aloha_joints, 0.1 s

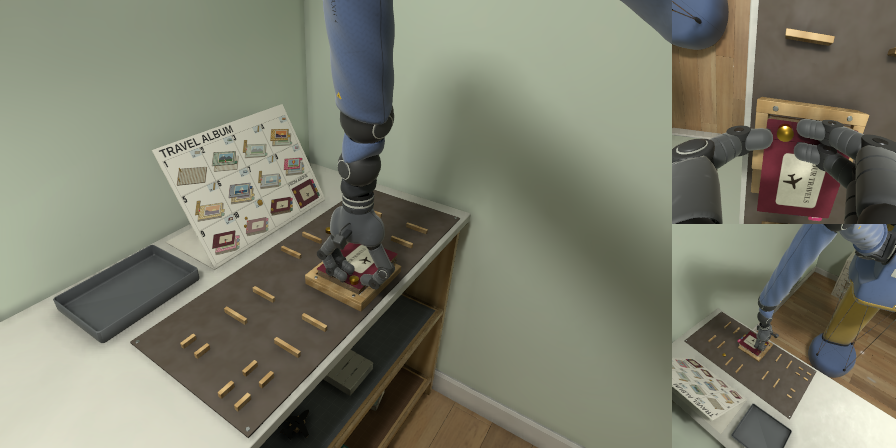R joints 123 25 143 111 19 9 159, 525 -684 43, 0 0 -100, 96 -27 0, 25, tips 0 -25 158, 15 24 160, -15 23 160. Torso joints 747. Base. Camera 358 16 633, 24 -81 -53, -96 -29 0
[2.148, 0.440, 2.492, 1.935, 0.332, 0.164, 2.767, 0.17, 0.000, -0.025, 0.158, 0.015, 0.024, 0.160, -0.015, 0.023, 0.160, 0.747, 0.000, 0.000, 0.000]

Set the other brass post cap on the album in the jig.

[2.161, 0.434, 2.484, 1.940, 0.333, 0.171, 2.766, 0.17, 0.000, -0.025, 0.159, 0.015, 0.024, 0.160, -0.015, 0.023, 0.160, 0.747, 0.000, 0.000, 0.000]
